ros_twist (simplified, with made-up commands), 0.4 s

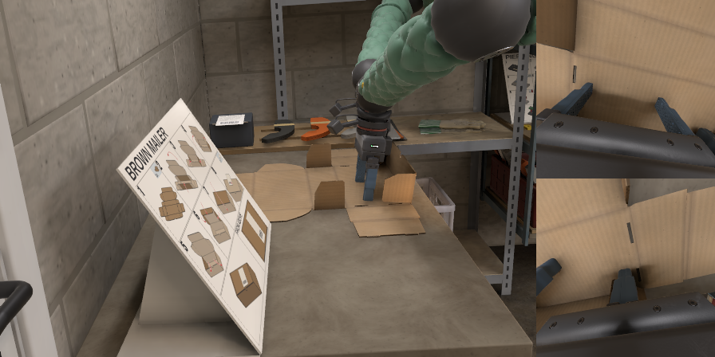R 621 -199 17, 0 0 -100, 0 -100 0, 0. L 663 -33 16, 14 0 -99, 0 -100 0, 110. Base. Camera 837 1195 463, 3 -95 -32, -100 -1 -6

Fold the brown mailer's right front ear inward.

right_twist: {linear: {x: -0.051, y: 0.037, z: 0.001}, angular: {x: 0.00, y: 0.00, z: 0.00}}
right_gripper: {position: 0.000}
left_twist: {linear: {x: 0.000, y: 0.000, z: 0.000}, angular: {x: 0.00, y: 0.00, z: 0.00}}
left_gripper: {position: 0.110}
cmd_vel: {linear: {x: 0.000, y: 0.000}, angular: {z: 0.000}}
